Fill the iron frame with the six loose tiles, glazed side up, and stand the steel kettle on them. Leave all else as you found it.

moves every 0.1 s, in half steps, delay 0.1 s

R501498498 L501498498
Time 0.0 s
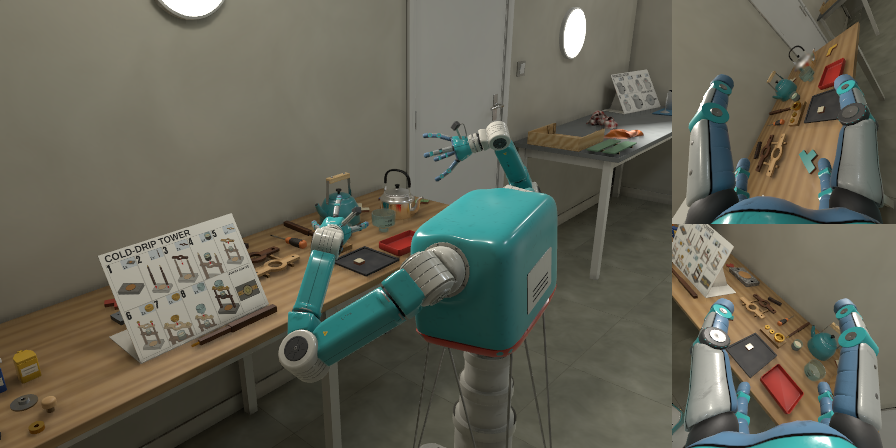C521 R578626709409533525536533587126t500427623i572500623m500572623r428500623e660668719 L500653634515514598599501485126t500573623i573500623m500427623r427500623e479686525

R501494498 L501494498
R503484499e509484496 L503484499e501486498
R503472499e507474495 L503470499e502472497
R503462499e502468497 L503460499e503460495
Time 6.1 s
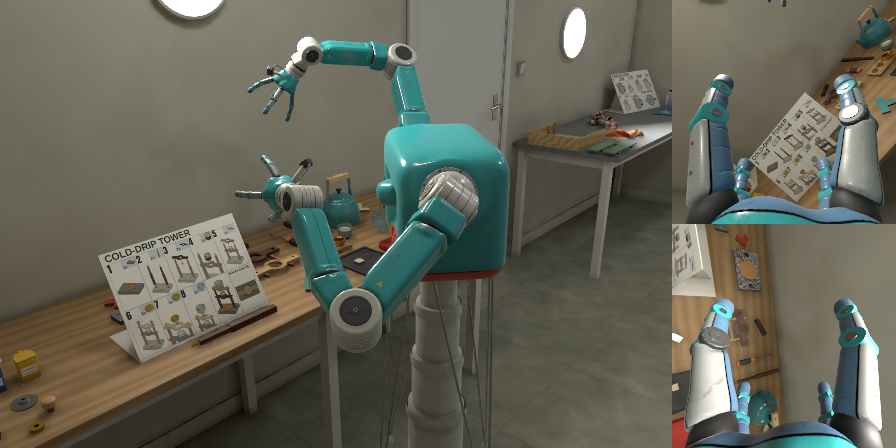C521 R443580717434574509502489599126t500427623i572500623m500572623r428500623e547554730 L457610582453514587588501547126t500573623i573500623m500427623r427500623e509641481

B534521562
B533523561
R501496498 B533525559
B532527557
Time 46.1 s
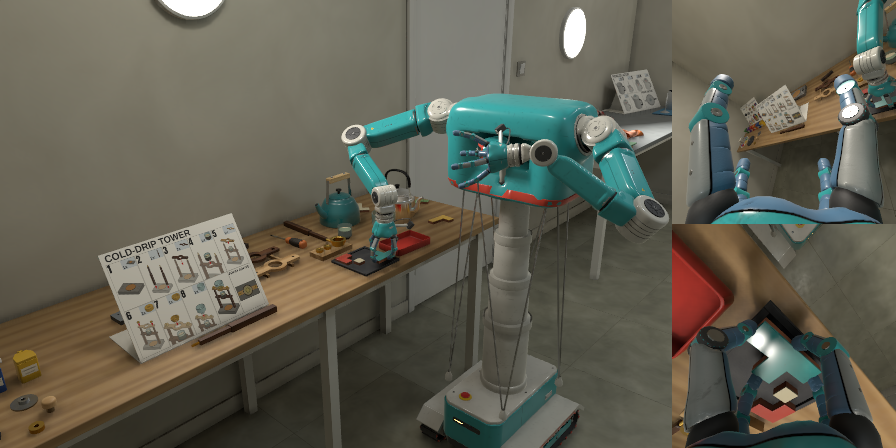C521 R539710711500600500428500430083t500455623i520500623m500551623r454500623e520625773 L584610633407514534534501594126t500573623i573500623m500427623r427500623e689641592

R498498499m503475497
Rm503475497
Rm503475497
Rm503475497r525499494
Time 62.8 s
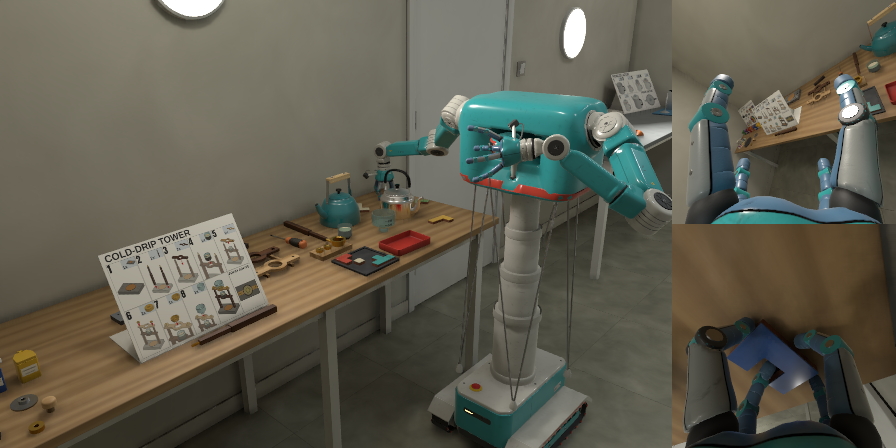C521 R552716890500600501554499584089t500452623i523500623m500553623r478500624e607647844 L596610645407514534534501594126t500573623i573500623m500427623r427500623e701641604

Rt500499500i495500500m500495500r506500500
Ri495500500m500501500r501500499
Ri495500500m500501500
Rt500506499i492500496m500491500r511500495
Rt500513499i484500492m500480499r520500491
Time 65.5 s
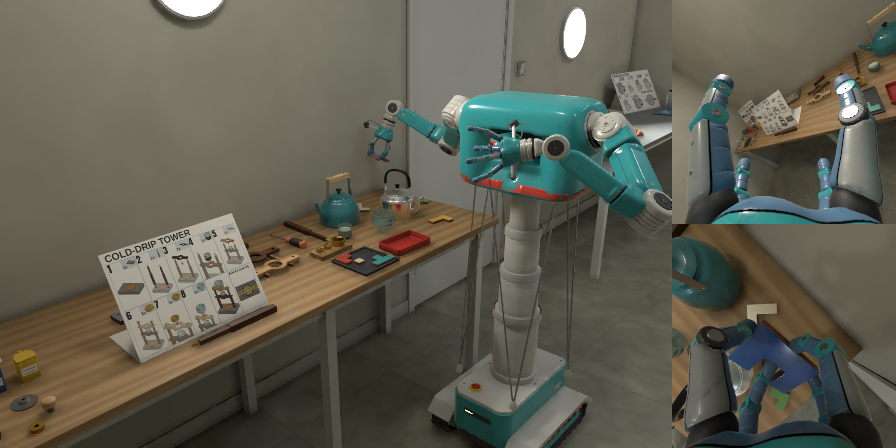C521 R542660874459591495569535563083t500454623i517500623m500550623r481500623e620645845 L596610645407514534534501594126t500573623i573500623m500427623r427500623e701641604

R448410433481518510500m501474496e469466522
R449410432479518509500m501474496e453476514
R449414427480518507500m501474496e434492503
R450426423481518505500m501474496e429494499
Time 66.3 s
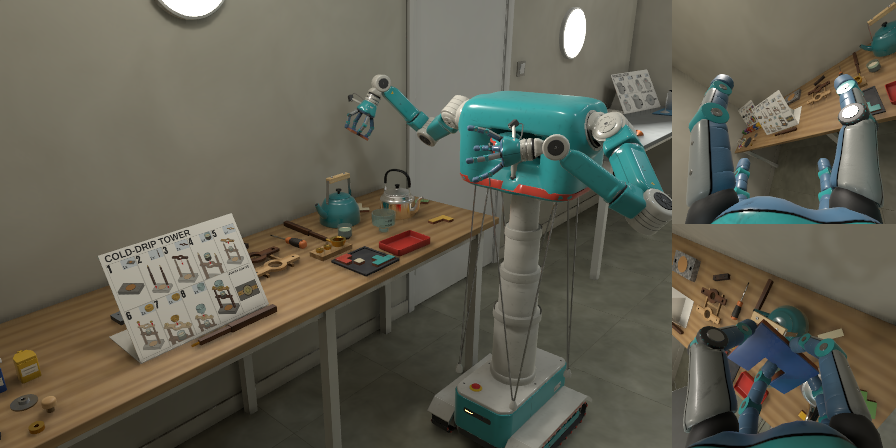C521 R520628839448584483578555530083t500454623i517500623m500550623r481500623e598636849 L596609645407514534534501594126t500573623i573500623m500427623r427500623e701641604

R459492387491518492500m502474496
R460494385491518492500m502474496
R460494385491520492500m502474496
R459494382491520492500m502474496
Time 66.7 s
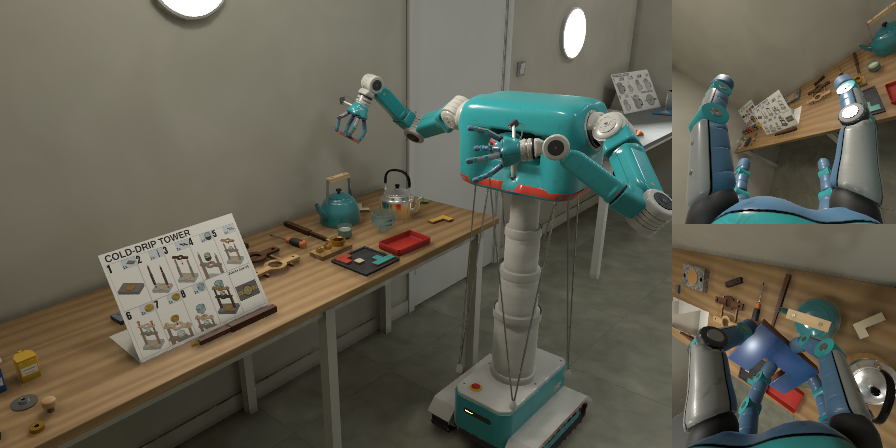C521 R511627813451585484584552515083t500454623i518500623m500550623r482500623e583631847 L596610645407514534534501594126t500573623i573500623m500427623r427500623e701641604

R459492382490520494500m502474496
R460492385490520494500m502474496
R460494385491520492500m502474496
R459494382491520492500m502474496
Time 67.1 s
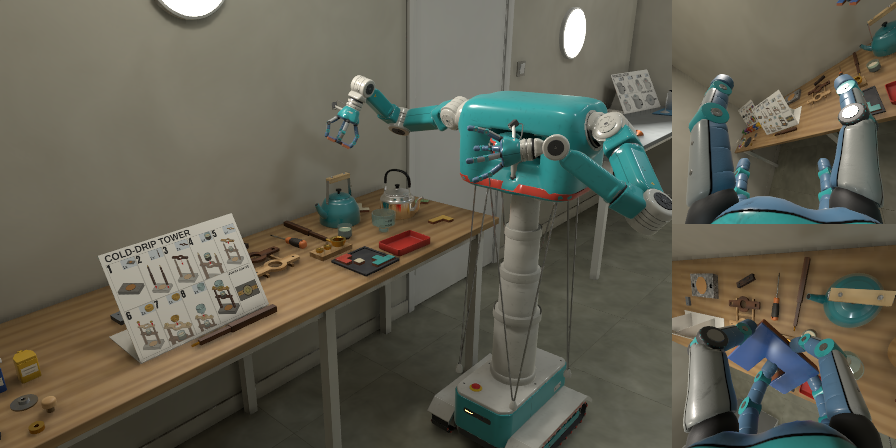C521 R502626787453587485588547498083t500454623i518500623m500550623r482500623e566621840 L596610645407514534534501594126t500573623i573500623m500427623r427500623e701641604

R464492394491518495500m502474496
R474492425493512496500m502474496
R481494448494508499500m503474496
R485494454494508499500i481500490m503474496
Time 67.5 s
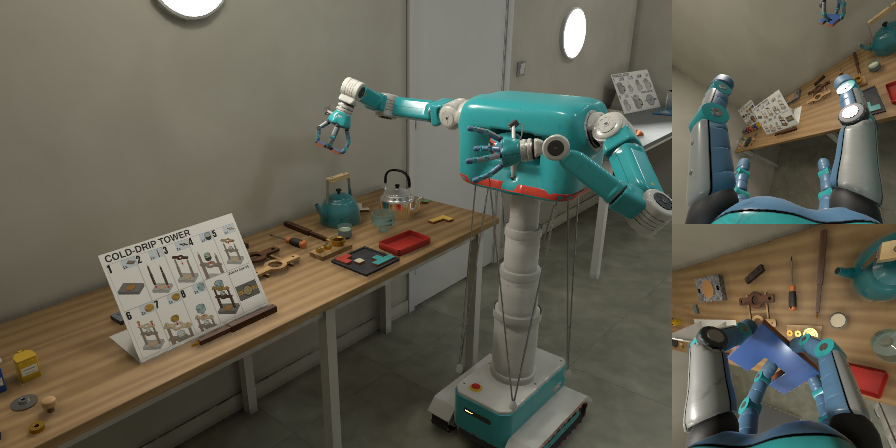C521 R495625765456589486590542484083t500454623i518500623m500550623r482500623e553603831 L596610645407514534534501594126t500573623i573500623m500427623r427500623e701641604

R485494454495508497500m503474496
R484496452495508497500m503474496e472476464
R488504449496510495500m503474496e458528453
R491510444496510495500m503474496e453552445
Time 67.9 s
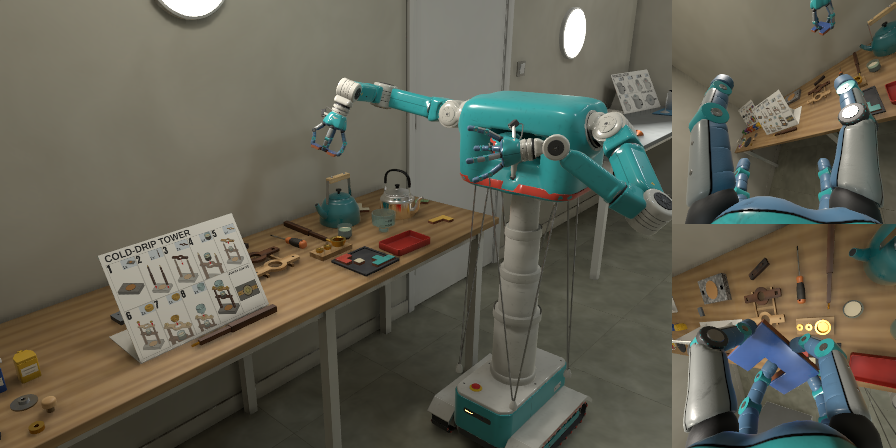C521 R492625754457589486589539477083t500454623i518500623m500550623r482500623e548594824 L596610645407514534534501594126t500573623i573500623m500427623r427500623e701641604

R491510439496510495500m503474496e459538442
R505526438496514491500m503474496e464532442
R524550438497518485500m503474496
R539574444497520482500m503474496
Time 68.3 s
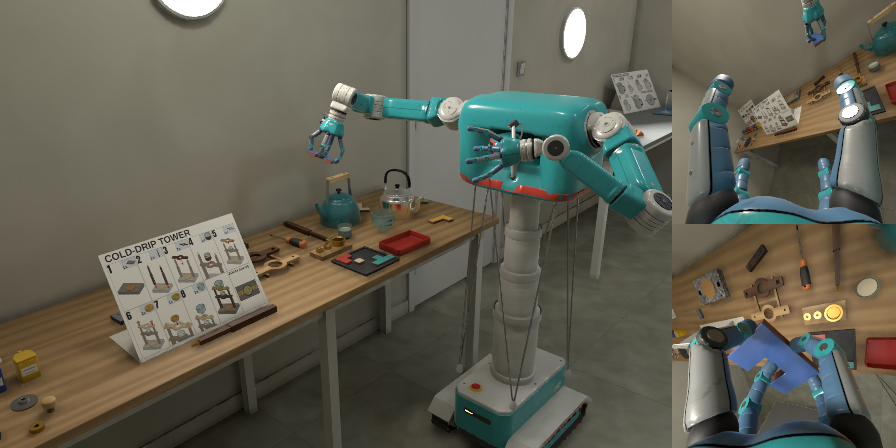C521 R490630742461591487589533468083t500454623i518500623m500550623r482500623e538603812 L596610645407514534534501594126t500573623i573500623m500427623r427500623e701641604

R551590451498520480500m503474496
R558594459500520479500m503474496
R561596461501520478500m503474496
R560596460503520479500m504474496
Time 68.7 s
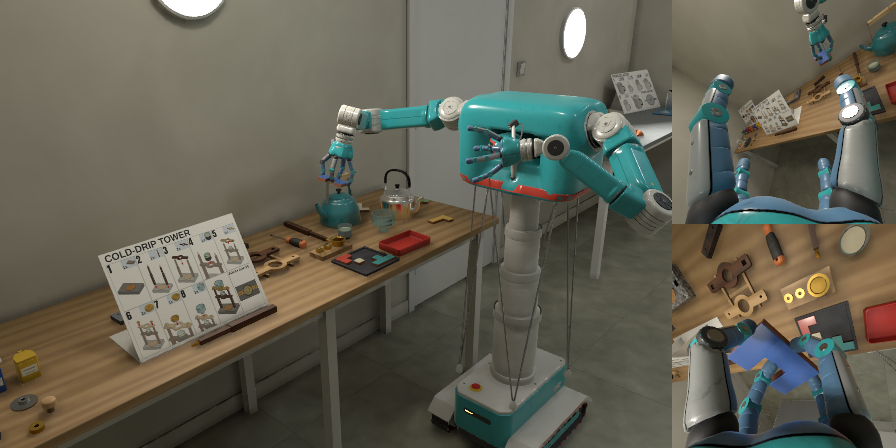C521 R501649730474596491587519454083t500454623i518500623m500550623r482500623e535615802 L596610645407514534534501594126t500573623i573500623m500427623r427500623e701641604

R561598459503522479500m504474496
R557596461503522479500m504474495
R553598464504522481500m504474495
R545604470503520486500m504475496
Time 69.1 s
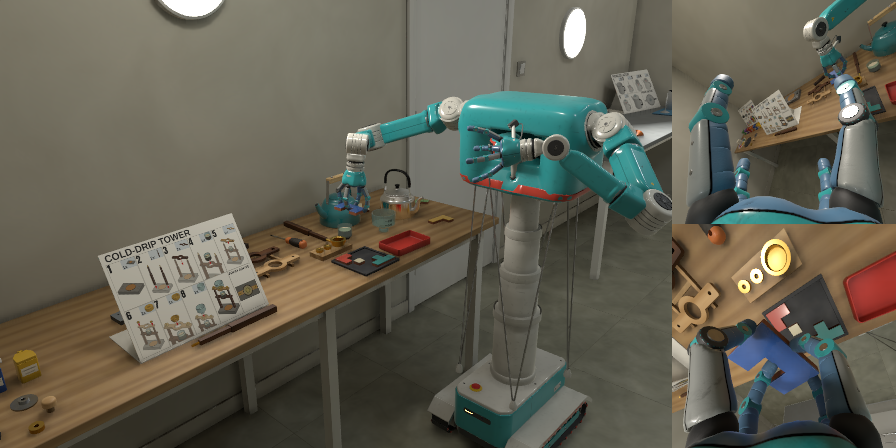C521 R514671722490599497580506440083t500454623i518500623m500550623r482500623e535629793 L596610645407514534534501594126t500573623i573500623m500427623r427500623e701641603

R535606479501518489500m504475496
R523600488502514492500m504475496
R515590495502512497500m504475496
R508566498m504475496
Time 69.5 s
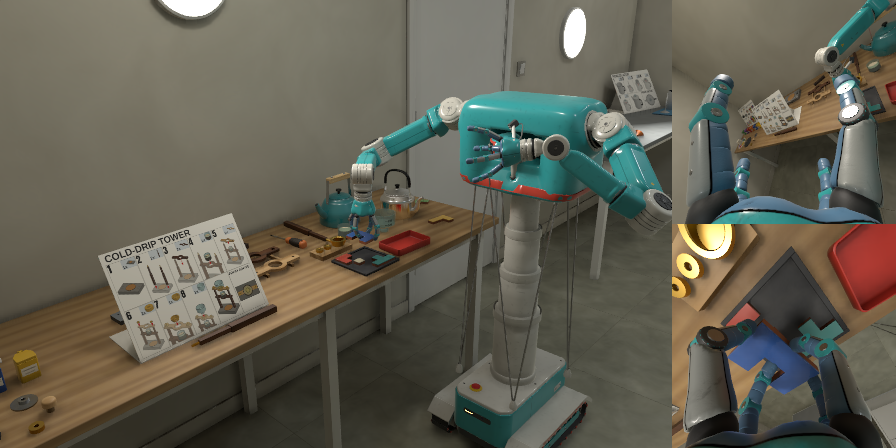C521 R522695716500600500571500430083t500454623i518500623m500550623r482500623e539641787 L596610645407514534534501594126t500573623i573500623m500427623r427500623e701641603

R503540499m504475496
R501518503500502500500m504475496
R501504503m504475496
Rm504475496
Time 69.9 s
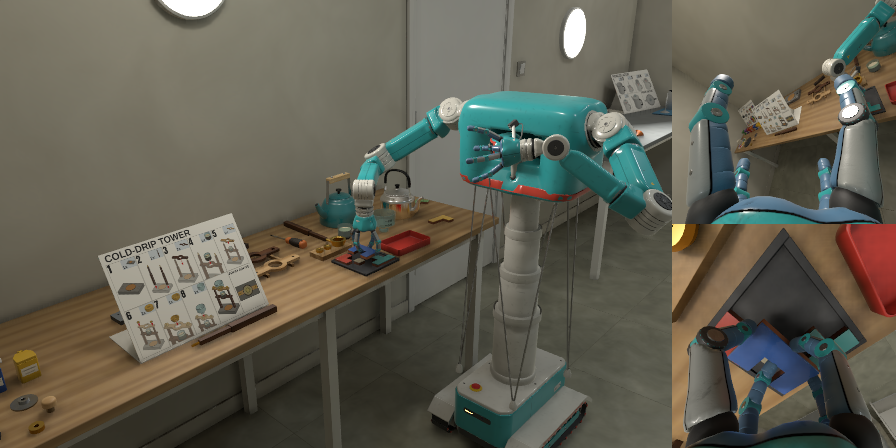C521 R522706716500600500568500427083t500454623i518500623m500550623r482500623e542646785 L596610645407514534534501594126t500573623i573500623m500427623r427500623e701641603

Rm504475496
Rm504475496
Rm504475496
Rm504475496
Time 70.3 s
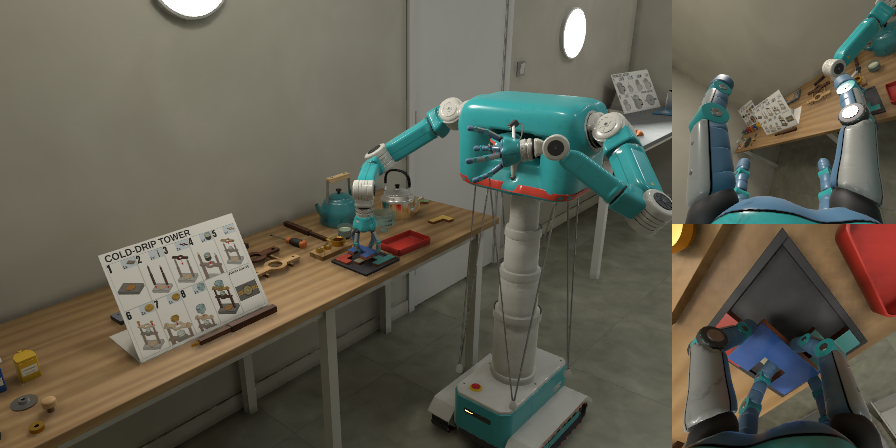C521 R522706716500600500568500427083t500454623i518500623m500550623r482500623e542646785 L596610645407514534534501594126t500573623i573500623m500427623r427500623e701641603

R500494500m504475496
Rm504475496
Rm504475496
Rm505475496
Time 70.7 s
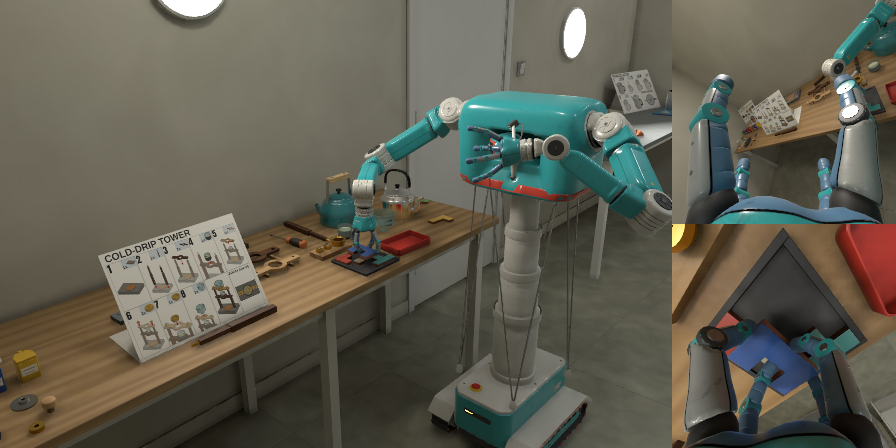C521 R522706716500600500568500427083t500454623i518500623m500550623r482500623e542646785 L596610645407514534534501594126t500573623i573500623m500427623r427500623e701641604

Rm505475496
R502502501t500517497m505475496
R500512500m505475496
R497518501499502502500m505475496
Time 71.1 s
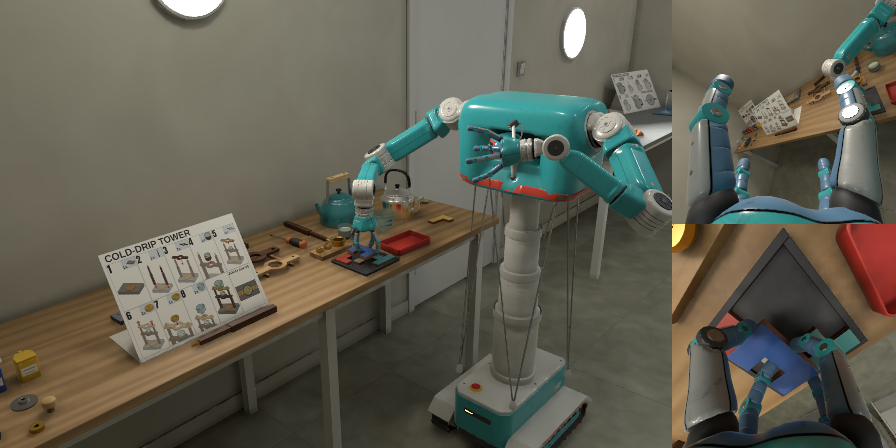C521 R522706716500600500568500427083t500454623i518500623m500550623r482500623e542646785 L596610645407514534534501594126t500573623i573500623m500427623r427500623e701641603

R497514501m505475496
R499508502m505475496
Rm505475496r524499487
R502498501m505475496
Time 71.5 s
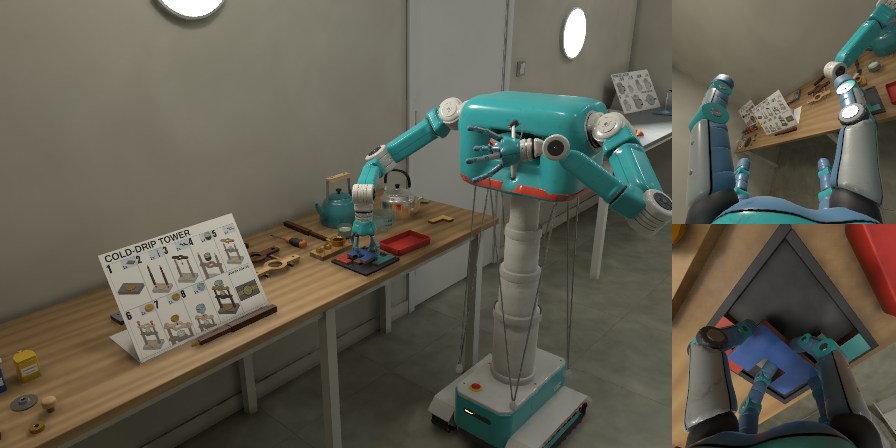C521 R521710716499600500567500426083t500454623i518500623m500550623r482500623e543647785 L596610645407514534534501594126t500573623i573500623m500427623r427500623e701641603

Rm505475496
Rm505475496
Rm505475496
R502498501498498499500m505475496
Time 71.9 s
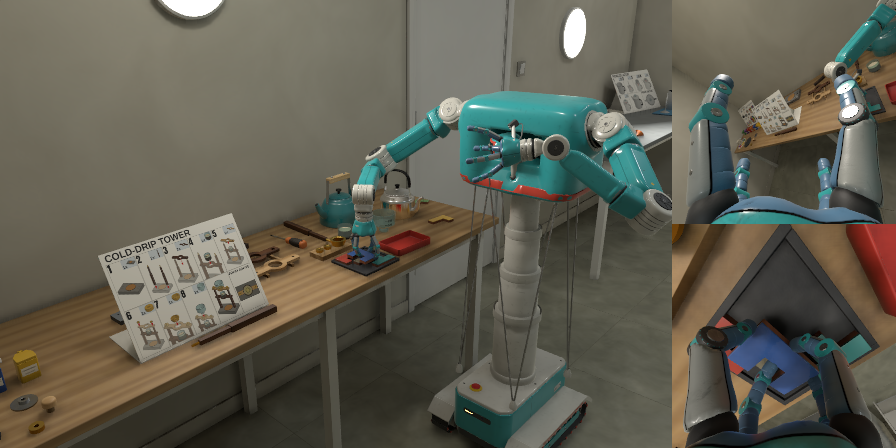C521 R522710716499600500567500426083t500454623i518500623m500550623r482500623e543647785 L596610645407514534534501594126t500573623i573500623m500427623r427500623e701641603

Rm505475496
R499500502m505475496
R500502500m505475496
R502502501m505475496
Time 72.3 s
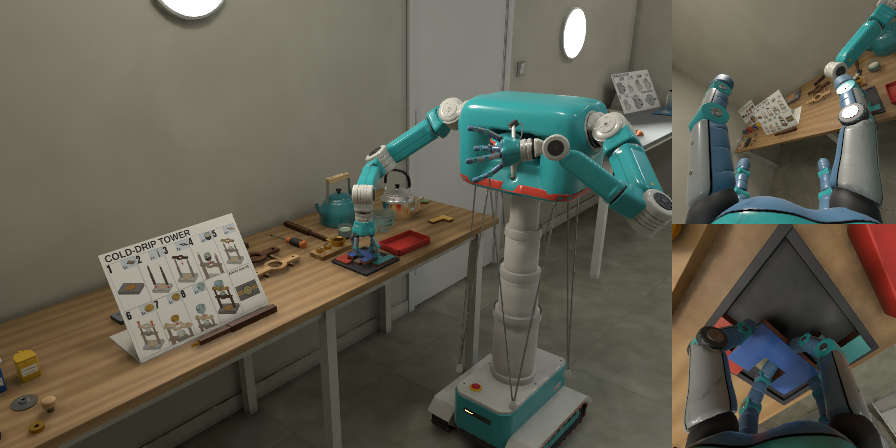C521 R522710716500600499568500427083t500454623i518500623m500550623r482500623e543648785 L596610645407514534534501594126t500573623i573500623m500427623r427500623e701641603

R502502501m505475496
Rm505475496
Rm505475496
Rm505475496
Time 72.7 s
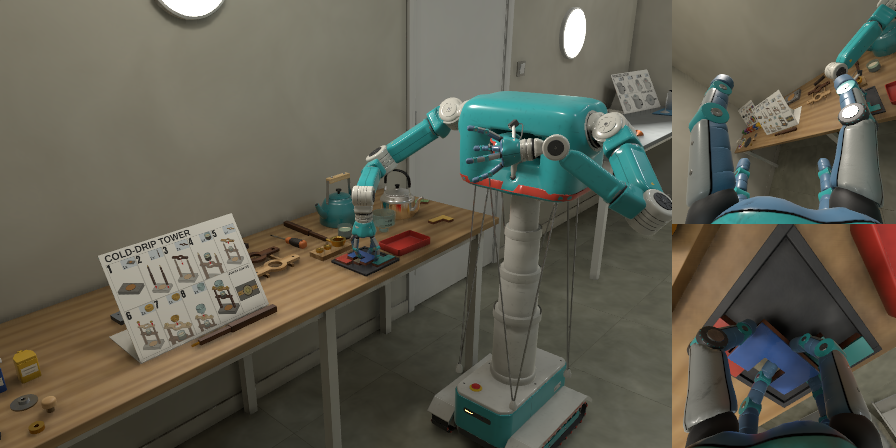C521 R522711716500600499568500427083t500454623i518500623m500550623r482500623e543648785 L596610645407514534534501594126t500573623i573500623m500427623r427500623e701641603

Rm505475496r523499487
Rt500510499i488500495m503485499r515500493
Rt500502500i498500499m501497500r503500499
R502496501t500499500i501500500m500501500r499500500
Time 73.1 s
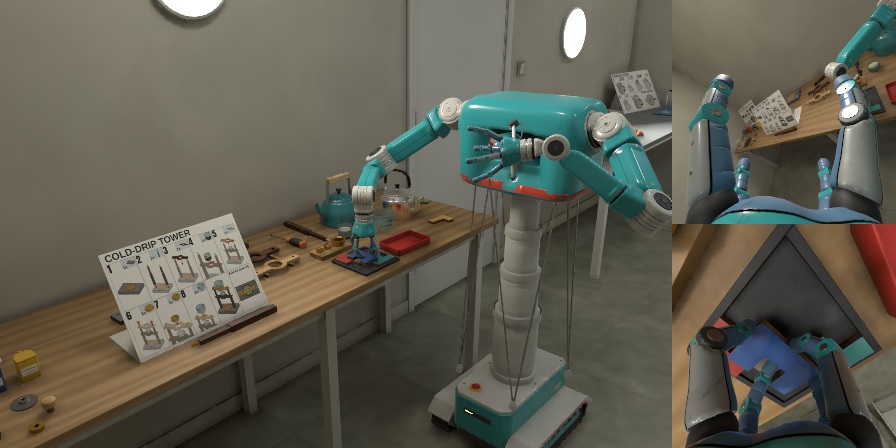C521 R522711716500600499568500427083t500454623i518500623m500550623r482500623e543648785 L596610645407514534534501594126t500573623i573500623m500427623r427500623e701641603

Rt500498500i502500500m500502500r498500500
R500494500t500497500i503500500m500503500r497500500
R500490500t500494500i509500500m500506500r492500500
R499478502t500486500i525500499m500514500r475500499
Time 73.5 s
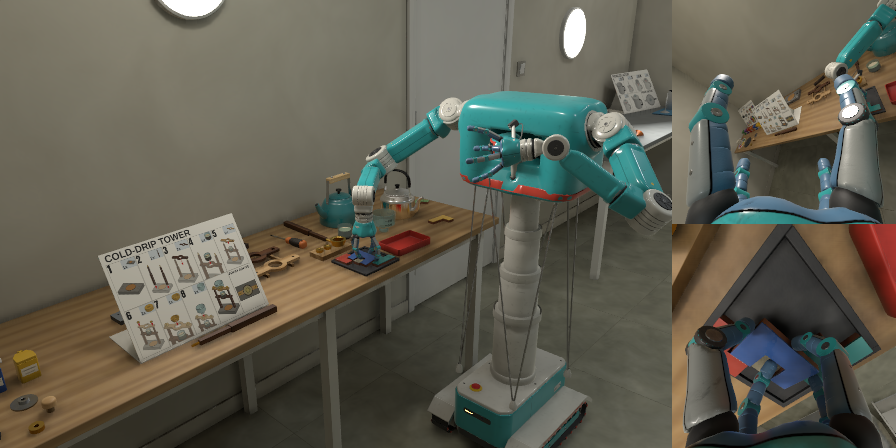C521 R522711716500600499568500427088t500451623i520500623m500553623r479500623e543648785 L596610645407514534534501594126t500573623i573500623m500427623r427500623e701641604

R499454502t500487500i534500500m500513500r466500500
R500434500t500493500m500507500
R500434500t500501500m500499500
R502448501t500505500m500495500
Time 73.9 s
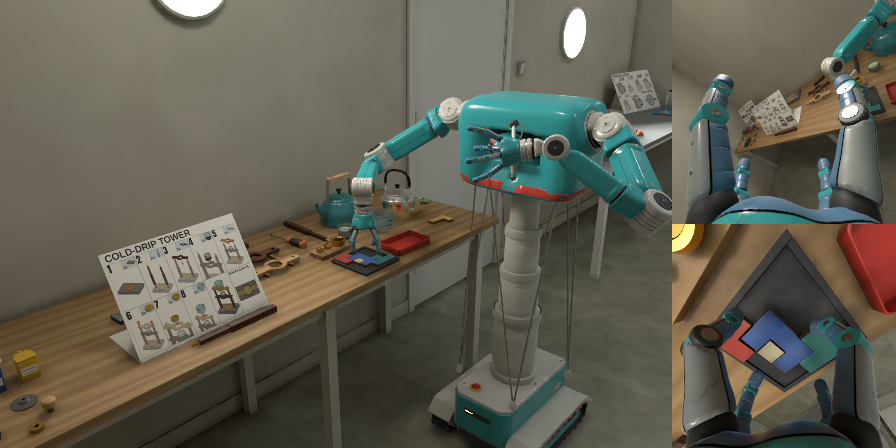C521 R521702716500600499568500427115t500438623i549500624m500565623r450500624e541644786 L596610645407514534534501594126t500573623i573500623m500427623r427500623e701641604

R500462500t500505500m500494500
R502478501m500494500
R502490501m500495500
hold
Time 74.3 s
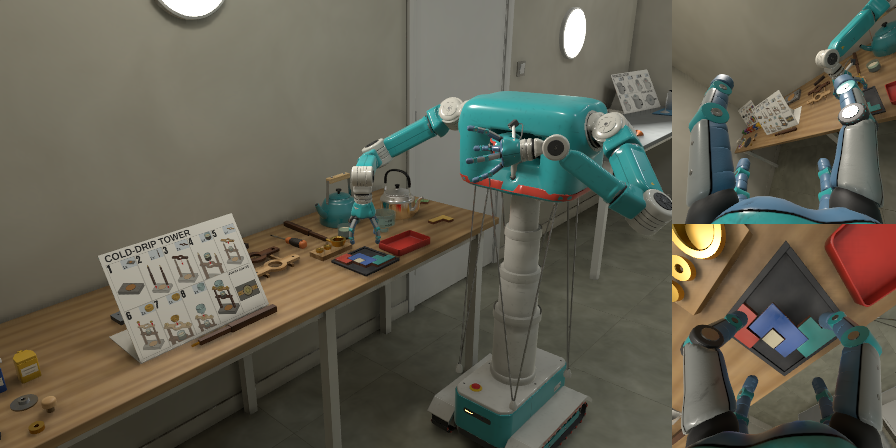C521 R522694716500600499568500427103t500443623i556500623m500559623r444500624e539641786 L596610645407514534534501594126t500573623i573500623m500427623r427500623e701641604

hold
hold
hold
hold
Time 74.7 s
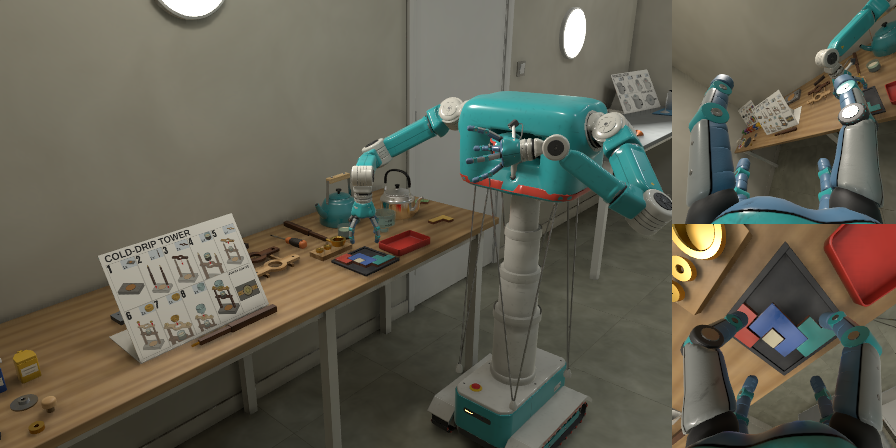C521 R522694716500600499568500427100t500443623i556500623m500556623r444500624e539641786 L596610645407514534534501594126t500573623i573500623m500427623r427500623e701641604

hold
hold
R482458524499504506500i501500500m500501500r499500500
R464418546497508510500
R456404560496510511500t500499500
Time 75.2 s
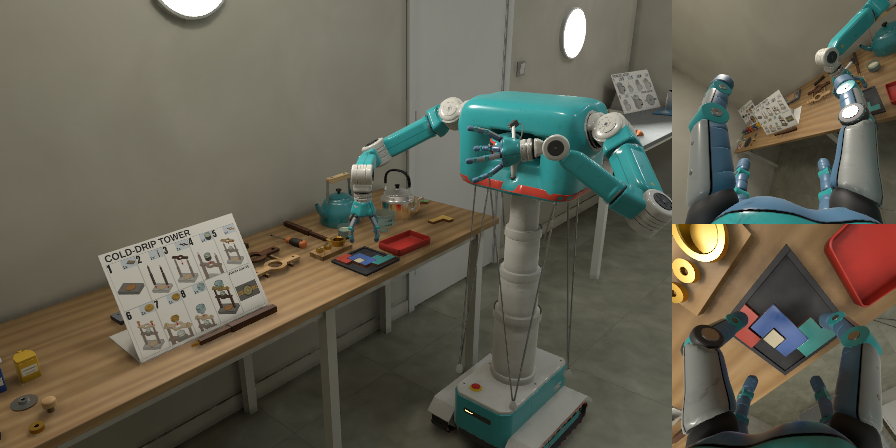C521 R520690718498600499567501426100t500443623i556500623m500557623r444500624e539639788 L596610645407514534534501594126t500573623i573500623m500427623r427500623e701641604

R452408564497512514500
R447412569497512514500
R445412572494512515500e508446562
R445414572494512515500
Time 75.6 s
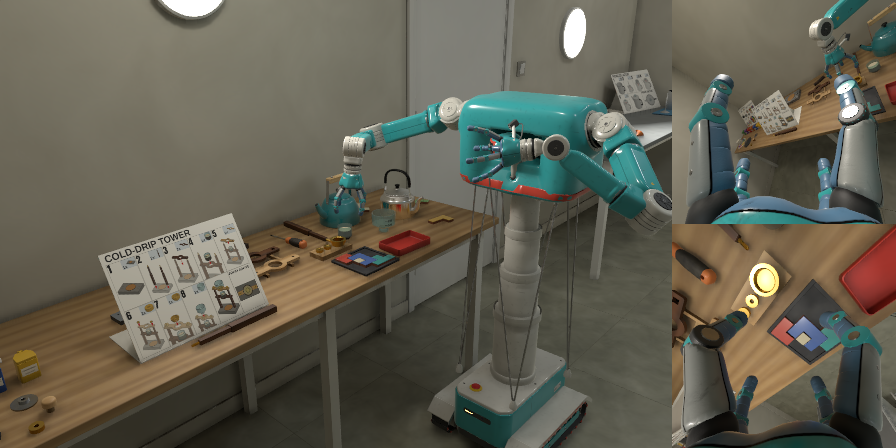C521 R509670732487599497560505420101t500443623i556500623m500557623r443500624e537626802 L596610645407514534535501594126t500573623i573500623m500427623r427500623e701641604

R446416575494514515500
R452422581497514514500
R461434584497512514500
R476452590498512512500
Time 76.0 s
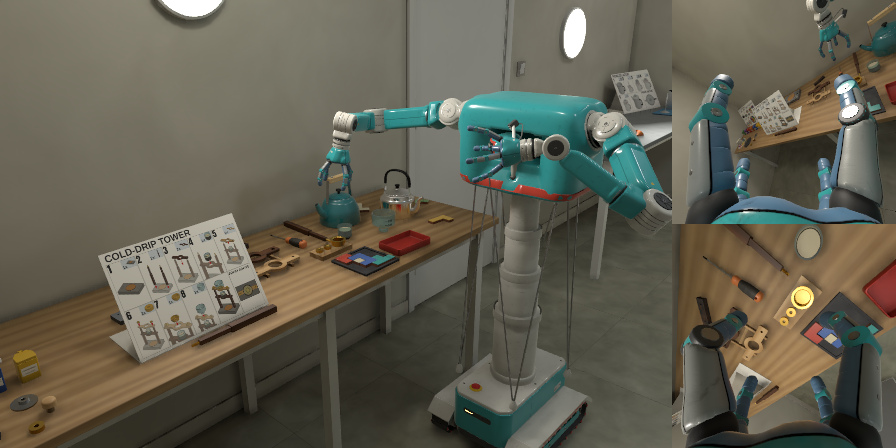C521 R497652748476597494551508415101t500443623i556500623m500557623r443500624e541613815 L596610645407514534535501594126t500573623i573500623m500427623r427500623e701641604

R490470594501512510500e548448565
R501484591502510508500e550480558
R507494585503510506500e546508549
R511498582504510505500e545526546
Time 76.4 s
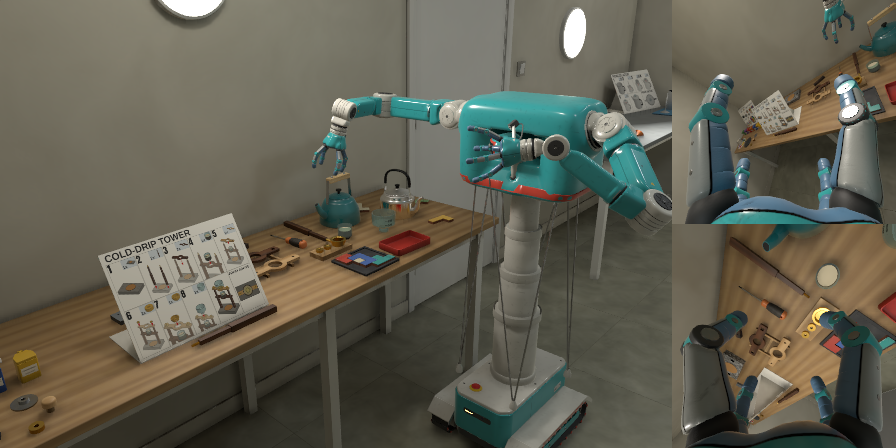C521 R493645767468595496544511411101t500443623i556500623m500557623r443500624e551603829 L596610645407514534535501594126t500573623i573500623m500427623r427500623e701641603

R514498593504510505500e550544545
R514500612505514507500
R517498623505514507500
R522502628504514505500
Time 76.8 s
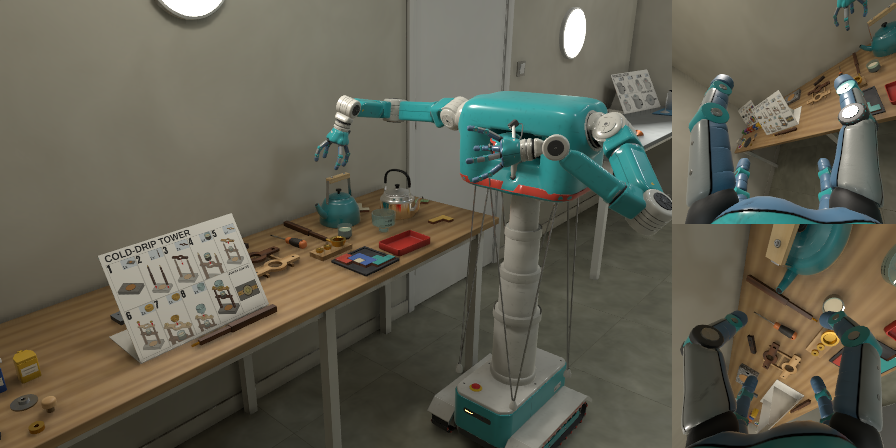C521 R495645788463593501535515408102t500443623i556500623m500557623r443500624e563612840 L596609645407514534535501594126t500573623i573500623m500427623r427500623e701641604

R525504621503514499500
R532508617500514493500
R538514614495512485500
R547518612492512477500
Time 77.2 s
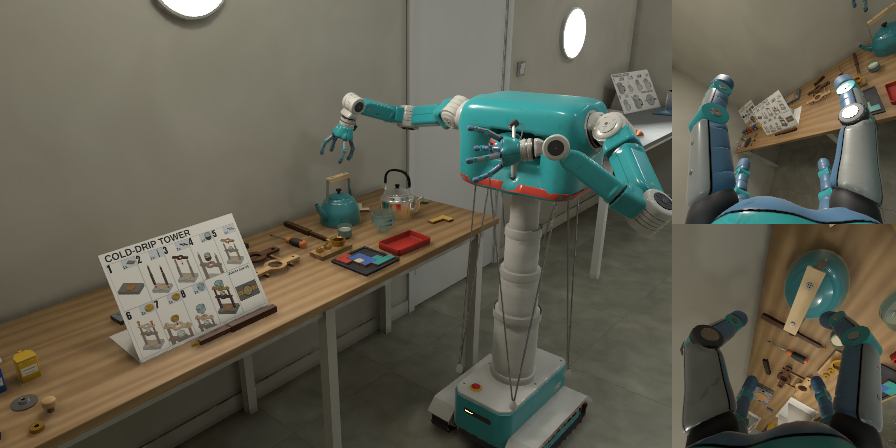C521 R501646816463593506526516405102t500443623i556500623m500557623r443500624e579621848 L596610645407514534535501594126t500573623i573500623m500427623r427500623e701641604

R550522609493514473500
R551524608493514468500
R550532598492512470500
R545544586494512474500
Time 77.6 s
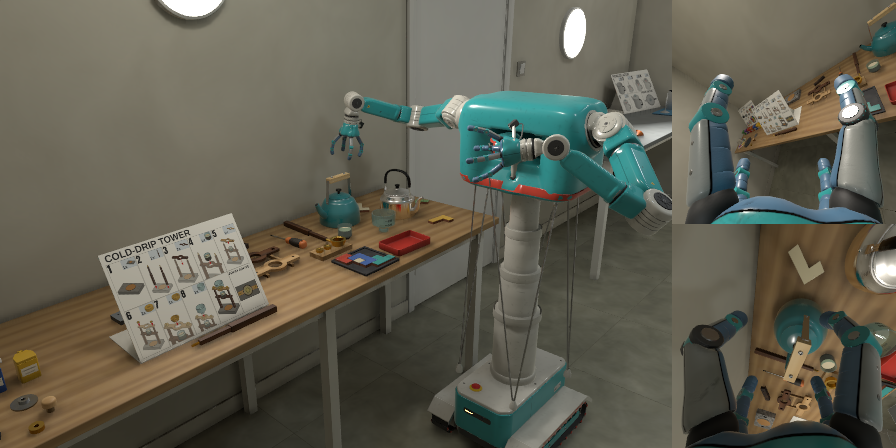C521 R511652840483599503518506402102t500443623i556500623m500557623r443500624e588622852 L596610645407514534535501594126t500573623i573500623m500427623r427500623e701641604

R535564564496512479500
R521584540498512487500
R510602519500514493500
R503616506501512498500
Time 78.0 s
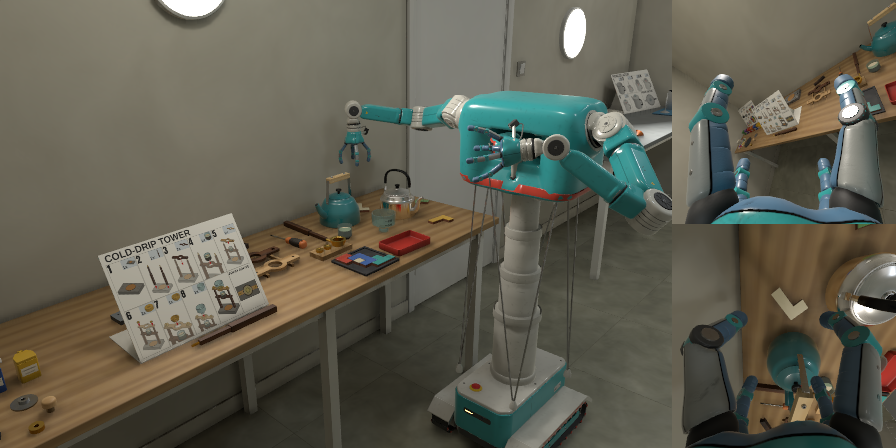C521 R519666855499600500510500400102t500443623i556500623m500557623r443500624e591624852 L596610645407514534534501594126t500573623i573500623m500427623r427500623e701641604

R502614501502510501500
R503602499502508501500
R501576498500506500500
R501548498500504500500
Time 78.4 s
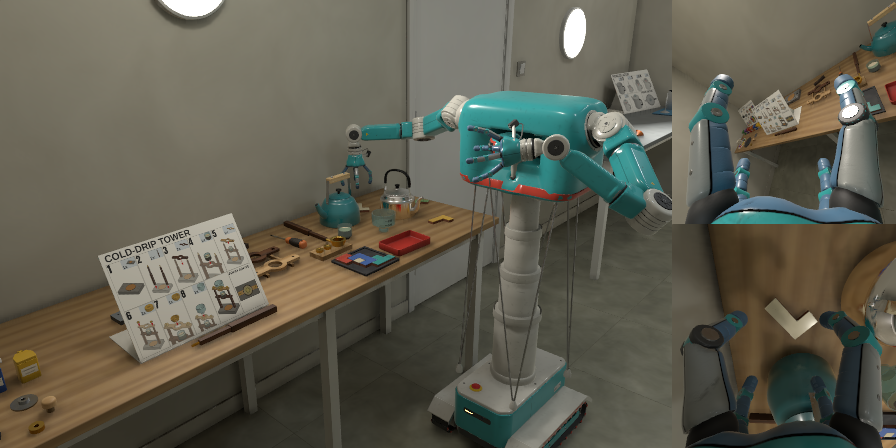C521 R519691856500600500502500400102t500443623i556500623m500557623r443500624e592634849 L596610645407514534534501594126t500573623i573500623m500427623r427500623e701641604

R500522500
R502506501
hold
hold
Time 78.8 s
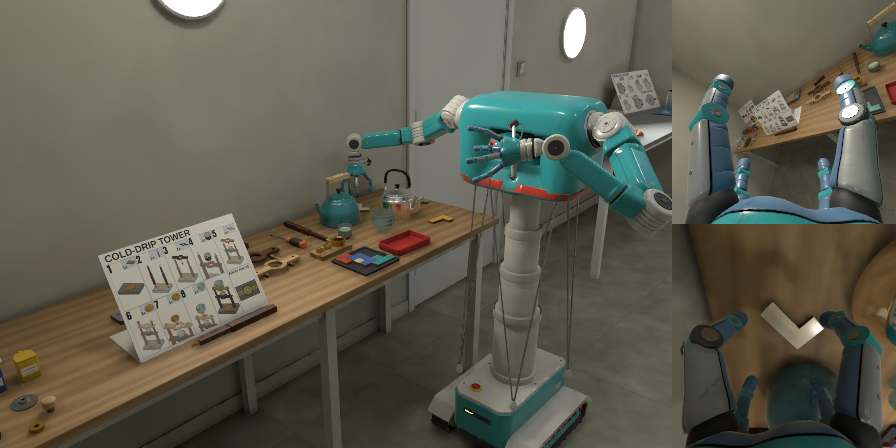C521 R519698856500600500500500400102t500443623i556500623m500557623r443500624e591637847 L596609645407514534534501594126t500573623i573500623m500427623r427500623e701641604

Ri498500500r501500500
Ri490500501r510500501
hold
Ri490500500r510500500
Ri490500500r510500500
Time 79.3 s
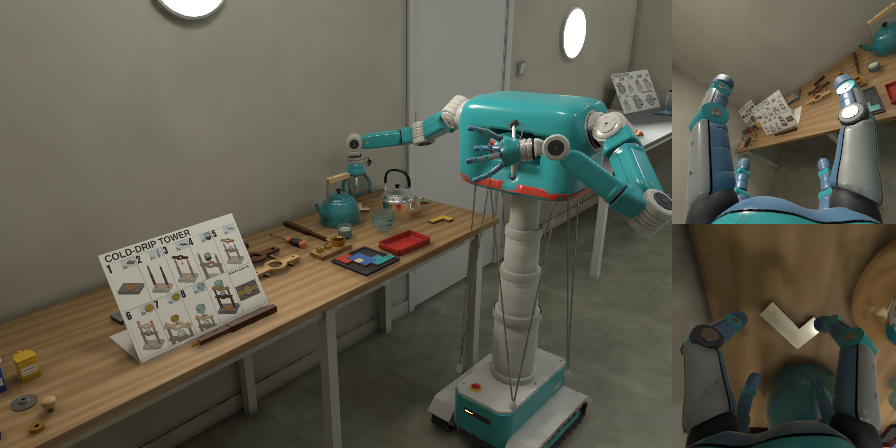C521 R519698856500600500500500400102t500442623i549500624m500557623r451500624e591637847 L596610645407514534534501594126t500573623i573500623m500427623r427500623e701641604

Ri490500500r510500500
Ri491500499r509500499
Ri492500499r509500499
Ri492500499r508500499
